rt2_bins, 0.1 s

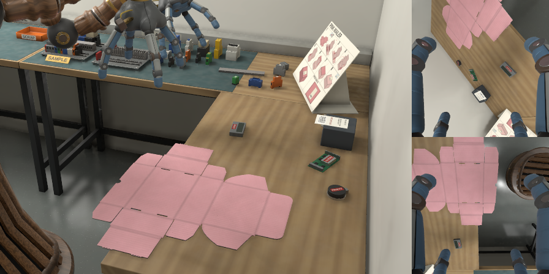R 671 1 1242, 0 0 -100, -70 71 0, 195, tips 0 -110 179, 109 0 179, 0 110 179, -109 0 179. L 665 404 1196, 53 -39 -75, -83 -5 -56, 195, tips 0 110 179, 110 0 179, 0 -110 179, -110 0 179. Base. Camera 1182 -1114 1707, -25 84 -49, 96 30 2

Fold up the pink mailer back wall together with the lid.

0 128 128 128 128 128 128 0 128 128 128 128 128 128 128 128 128 128 128 128 127 126 127 134 126 120 0 128 128 128 128 128 128 128 128 128 128 128 128 128 128 128
